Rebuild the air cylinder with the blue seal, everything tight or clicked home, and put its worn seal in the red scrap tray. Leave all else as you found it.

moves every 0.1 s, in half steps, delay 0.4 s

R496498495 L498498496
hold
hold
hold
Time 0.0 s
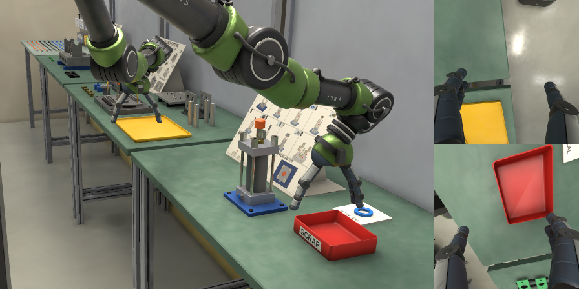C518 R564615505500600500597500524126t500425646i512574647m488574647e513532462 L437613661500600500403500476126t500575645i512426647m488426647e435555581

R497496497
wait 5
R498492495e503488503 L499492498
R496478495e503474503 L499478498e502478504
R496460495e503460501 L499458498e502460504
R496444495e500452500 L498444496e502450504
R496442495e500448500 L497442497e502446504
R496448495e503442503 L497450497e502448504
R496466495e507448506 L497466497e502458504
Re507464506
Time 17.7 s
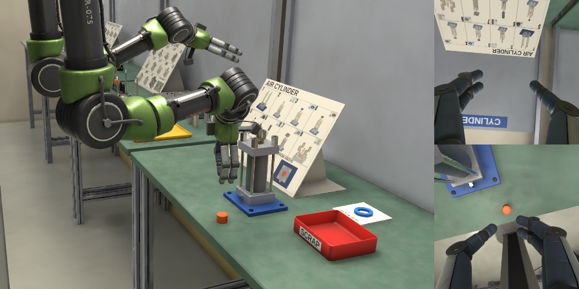C518 R508614542501600500527500404032t500475646i512524647m488524647e446562470 L510554637583540540457499590080t500549646i512452647m488452647e398562568

R593472577500506500500
R600490583500508500500
R600500583500508500500
R596506580502508499500
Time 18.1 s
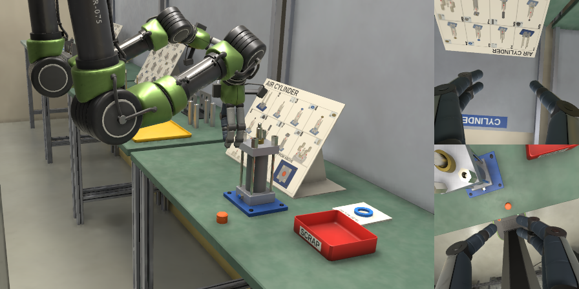C518 R512590545500600500526500403032t500475646i512524647m488524647e454561475 L511554637583540540457499590080t500549646i512452647m488452647e398562568

R579518566501506497500
R558532547
R531548526501502497500
R513556510
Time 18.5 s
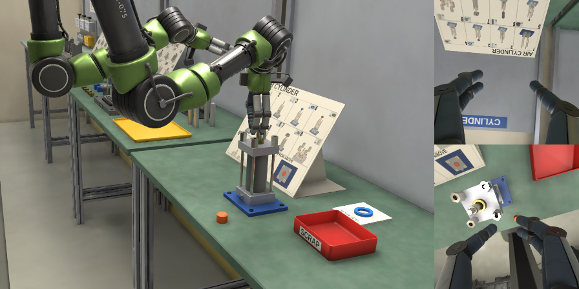C518 R529587559499600499522499402032t500475646i512524647m488524647e470556489 L511554638583540540457499590080t500549646i512452647m488452647e398562568

R500542500
R498522496
hold
hold
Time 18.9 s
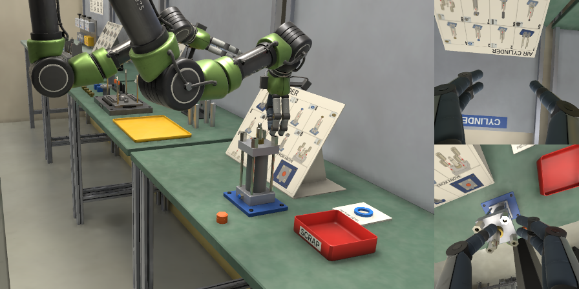C518 R541592569499600499519499402032t500475646i512524647m488524647e479550497 L511554638583540540457499590080t500549646i512452647m488452647e398562568

hold
hold
hold
R522498490t500506500i500494500m500494500
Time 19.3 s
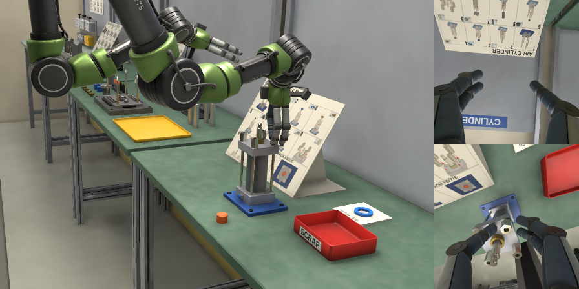C518 R541598569500600500519500402032t500475646i512524647m488524647e479550496 L511554638583540540457499590080t500549646i512452647m488452647e398562568

R535498480500502500500
R497498473i500494500m500494500
R445498480t500508497i500493498m500494498
R444500522t500503500i500498500m500499500
R478502553t500507498
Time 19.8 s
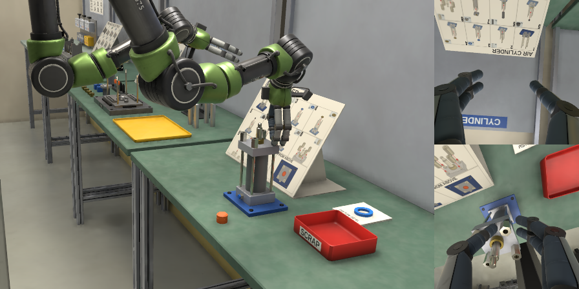C518 R543598568500600500519500402027t500478646i512522647m488522647e479550496 L511554638583540540457499590080t500549646i512452647m488452647e398562568

R533496531t500504500
R556498478t500501500
R511500449t500499500i500493498
R455500461m500498499
